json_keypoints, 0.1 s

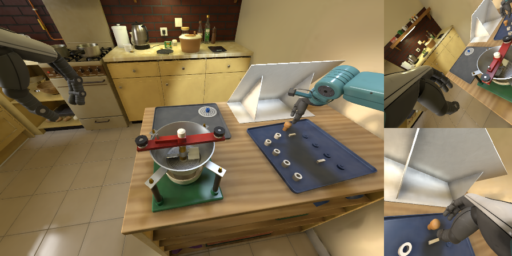R 648 -418 945, 0 0 -100, 86 -50 0, 35, tips 15 22 124, 24 72 125, 6 72 125. L 383 244 1163, 0 -1 -100, -99 14 0, 36, tips 15 -21 124, 24 -72 125, 7 -72 125. Base. Camera 180 3 1300, 74 2 -67, 3 -100 0
{"right": {"points": [647.9, -418.4, 1064.7, 624.1, -404.3, 944.8, 671.4, -431.8, 944.7], "thumb": [14.8, 22.0, 124.3], "index": [24.1, 71.6, 125.2], "middle": [6.1, 71.7, 125.4]}, "left": {"points": [382.5, 244.4, 1282.6, 355.3, 247.7, 1162.5, 410.3, 239.9, 1162.7], "thumb": [15.5, -21.4, 124.1], "index": [23.7, -71.8, 125.1], "middle": [6.5, -72.0, 125.2]}, "base": [0.0, 0.0, 0.000]}

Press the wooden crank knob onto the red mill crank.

{"right": {"points": [651.8, -416.2, 1054.7, 628.0, -402.2, 934.8, 675.4, -429.7, 934.7], "thumb": [15.0, 21.7, 124.3], "index": [24.1, 71.7, 125.2]}, "left": {"thumb": [15.9, -21.4, 124.1], "index": [23.6, -71.9, 125.0], "middle": [5.8, -72.3, 125.3]}, "base": [0.0, -0.2, 0.000]}
